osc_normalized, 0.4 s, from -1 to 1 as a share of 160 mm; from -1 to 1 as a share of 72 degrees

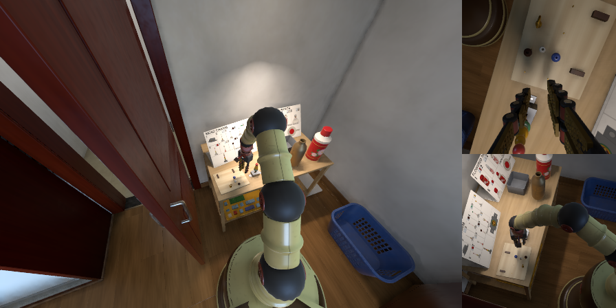R 614 -218 113, 0 0 -100, 95 31 0, 29. Camera 51 154 1001, 61 -29 -74, -43 -90 0

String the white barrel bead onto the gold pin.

[-0.022, 0.138, -0.098, -0.001, 0.002, 0.214, 0.55]
